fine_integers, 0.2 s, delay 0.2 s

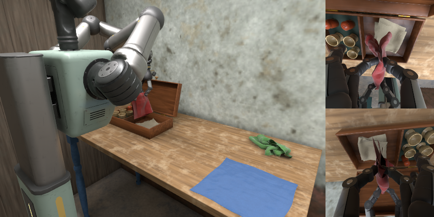R 447 145 205, 32 -1 -95, 1 100 0, 0, tips 0 -11 144, 23 78 145, 0 6 144, -23 77 145. L 544 149 210, -11 1 -99, 0 -100 -1, 0, tips 0 11 143, 23 -77 146, 0 -7 144, -23 -84 143. Base. Camera -294 -726 520, 71 62 -32, 65 -76 -2
44673,14459,20544,92,28159,-65,0,0,-1135,14415,2303,7755,14506,0,583,14387,-2303,7728,14524,54409,14881,21023,-31305,47,1658,38,0,1138,14319,2303,-7742,14550,0,-670,14351,-2303,-8380,14322,0,0,0

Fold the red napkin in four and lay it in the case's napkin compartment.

44731,14749,20437,78,28169,-92,0,0,-388,14064,2303,7796,14557,0,-255,14030,-2303,7715,14553,54508,15199,20929,-31324,32,1667,0,0,-498,13498,2303,-7733,14557,0,1645,13040,-2303,-8929,13965,0,0,0
